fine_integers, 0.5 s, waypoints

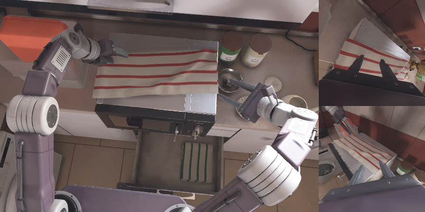R 520 -303 1302, 55 61 -57, 82 -54 21, 53. L 637 100 1244, 35 -40 -85, 17 -86 47, 57. Camera 158 -109 2122, 32 4 -95, 10 -99 0
51994,-30310,130195,-21982,-13473,-12876,5297,63702,9973,124409,26252,3520,4204,5729

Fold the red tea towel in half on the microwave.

47111,-29155,129956,-20992,-16132,-13495,5597,62700,7323,124811,26870,-1718,4833,7487
